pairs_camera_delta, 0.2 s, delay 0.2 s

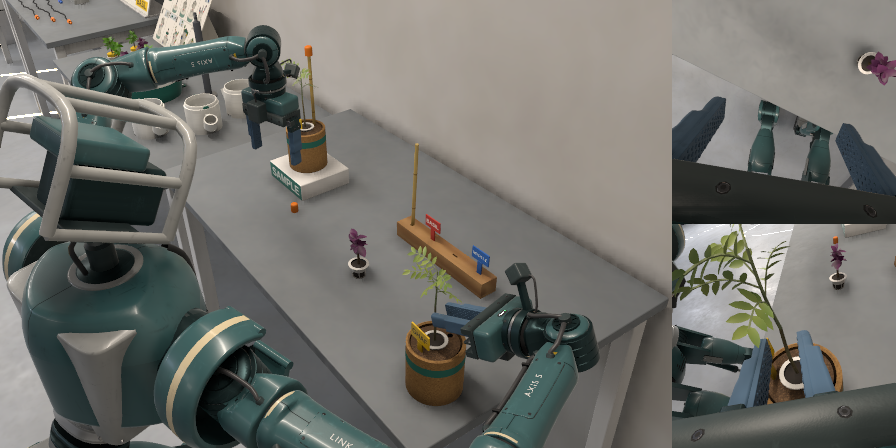R 170 140 1024, -66 -7 75, 71 -39 58, 24. L -118 -145 1306, 5 82 57, 74 35 -57, 100. Base. Camera 1675, -5 -82 -57

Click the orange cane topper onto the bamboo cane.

R: position x=+34 y=-5 z=-45 rotation rx=+0.0 ry=-0.1 rz=+0.0 | L: position x=+5 y=+12 z=+77 rotation rx=-0.3 ry=-3.7 rz=-2.6 grip=-54 | base forward=+0 left=+0 turn_left=+0.0
